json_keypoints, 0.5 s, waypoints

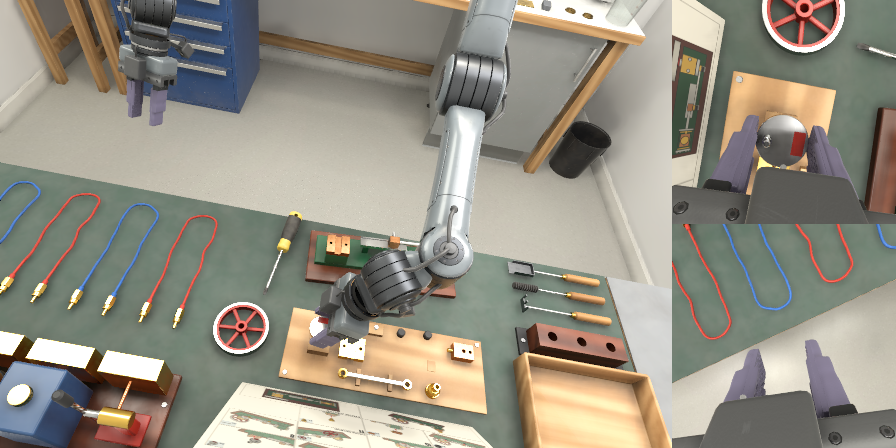R 357 -280 201, 42 0 -91, 0 -100 0, 40. L 566 218 91, 10 -36 -93, -96 -26 -1, 47. Base. Camera 858 271 768, -60 -14 -79, -38 92 13
{"right": {"points": [306.8, -280.1, 310.0, 357.4, -250.0, 201.2, 357.4, -309.8, 201.1]}, "left": {"points": [553.7, 261.2, 202.3, 533.8, 209.4, 90.8, 598.5, 227.0, 91.2]}, "base": [0.0, 0.0, 0.000]}

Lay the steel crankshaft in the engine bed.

{"right": {"points": [307.3, -280.1, 309.9, 358.0, -249.6, 201.3, 357.6, -309.5, 200.8]}, "left": {"points": [548.2, 263.0, 242.2, 532.4, 211.4, 131.3, 587.4, 226.4, 131.1]}, "base": [-0.2, 0.2, 0.000]}
